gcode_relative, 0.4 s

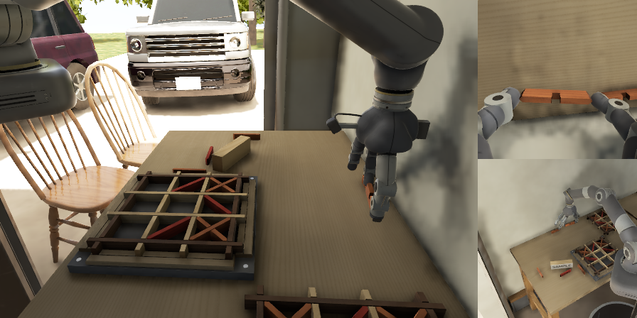R 591 -499 72, 2 1 -100, 76 65 2, 91, tips 0 -60 176, 30 107 170, 0 54 178, -30 113 167. Base. Camera 92 -755 396, 51 74 -44, 82 -58 -3

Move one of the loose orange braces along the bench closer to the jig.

G91 G1 X-59.4 Y48.3 Z19.6 A-0.3 B-0.2 C-0.5 S76.6
M100 (index) 0.0 -1.5 1.0
M100 (ring) 0.0 -1.0 0.0
